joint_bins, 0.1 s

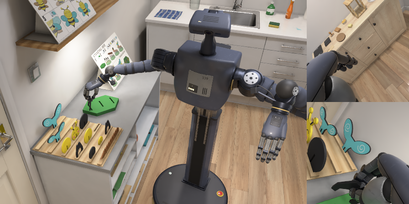R joints -55 20 65 99 80 -36 -30, 135 -686 118, 23 -16 -96, 78 -56 28, 2, tips 16 38 124, 21 55 126, 4 54 125, -13 52 122, -27 50 110. L joints 56 79 -17 125 83 -98 38, 422 358 457, 0 0 -100, -100 0 0, 96, tips 15 12 123, 21 -106 124, 4 -106 125, -13 -107 122, -28 -104 102. Torso joints 791. Base. Camera 1286 347 1223, -71 -36 -60, -46 89 2

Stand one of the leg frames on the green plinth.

136 130 135 111 148 114 93 0 127 128 128 128 127 127 128 128 128 128 128 128 128 128 128 127 128 128 128 128 129 128 255 128 128 128 128 128 128 128 128 128 128 128 128 128 128 128 129 128 128 128
